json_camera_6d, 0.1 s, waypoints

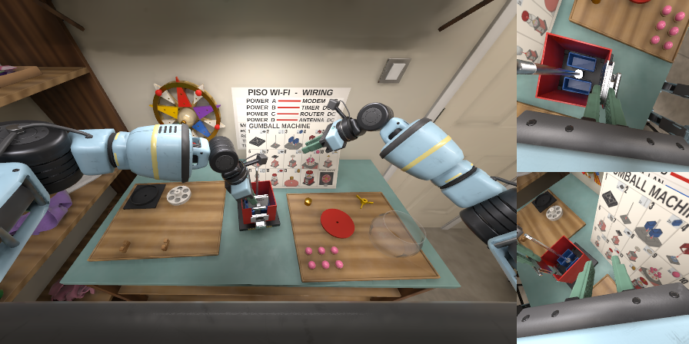R 172 -87 599, -63 26 74, 49 -60 63, 29. L -17 89 567, 34 63 70, 16 69 -71, 10. Base. Head 0 44. Camera 627, 0 -72 -70
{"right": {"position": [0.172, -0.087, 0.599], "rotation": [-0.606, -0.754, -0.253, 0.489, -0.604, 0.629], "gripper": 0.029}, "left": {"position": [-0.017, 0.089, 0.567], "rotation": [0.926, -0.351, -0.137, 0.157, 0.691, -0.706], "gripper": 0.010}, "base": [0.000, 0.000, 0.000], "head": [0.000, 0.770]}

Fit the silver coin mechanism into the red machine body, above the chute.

{"right": {"position": [0.172, -0.087, 0.599], "rotation": [-0.601, -0.761, -0.242, 0.501, -0.596, 0.628], "gripper": 0.029}, "left": {"position": [-0.013, 0.091, 0.567], "rotation": [0.926, -0.352, -0.137, 0.158, 0.691, -0.706], "gripper": 0.000}, "base": [-0.001, 0.000, 0.000], "head": [-0.008, 0.768]}
